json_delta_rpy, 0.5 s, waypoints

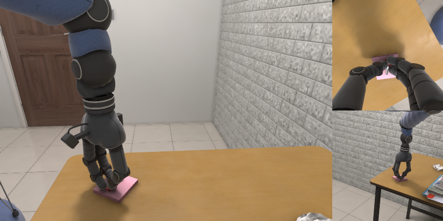R 849 -354 32, 0 0 -100, -74 68 0, 0, tips 0 -10 176, 15 7 177, -15 13 178. Camera 956 -762 370, 6 92 -38, 100 -6 0

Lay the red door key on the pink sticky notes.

{"arm": {"position": {"x": -0.1, "y": -0.7, "z": 8.8}, "grip": 0.35, "thumb": {"thumb_x": 0.0, "thumb_y": -28.1, "thumb_z": -0.1}, "index": {"index_x": 0.0, "index_y": 30.3, "index_z": 1.0}, "middle": {"middle_x": 0.0, "middle_y": 25.3, "middle_z": -0.6}}}
